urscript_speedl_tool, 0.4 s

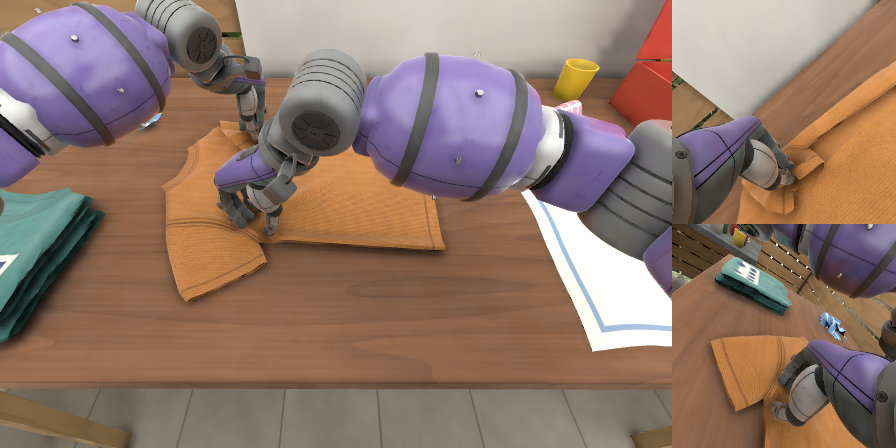R -112 335 295, 0 100 0, -91 0 42, 27, tips 15 28 124, 21 70 125, 4 69 125, -13 65 122. L -143 321 507, 0 100 0, -21 0 -98, 0, tips 14 -38 125, 22 -50 125, 4 -49 125, -13 -47 121. Base. Head 0 49. Camera 350, 0 75 66, 100 0 0

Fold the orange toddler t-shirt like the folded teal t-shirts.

speedl(in_tool([0.000, 0.000, 0.000, 0.00, 0.00, 0.00]), a=5) # right
rq_move(180) # right
set_thumb([0.000, 0.000, 0.000]) # right
set_index([0.000, 0.000, 0.000]) # right
set_middle([0.000, 0.000, 0.000]) # right
set_ring([0.000, 0.000, 0.000]) # right
speedl(in_tool([0.002, 0.023, -0.025, 0.00, 0.00, 0.00]), a=5) # left
rq_move(255) # left
set_thumb([0.000, 0.000, 0.000]) # left
set_index([0.000, 0.000, 0.000]) # left
set_middle([0.000, 0.000, 0.000]) # left
set_ring([0.000, 0.000, 0.000]) # left
set_base([0.000, 0.000, 0.000])
set_head([0.00, 0.00])
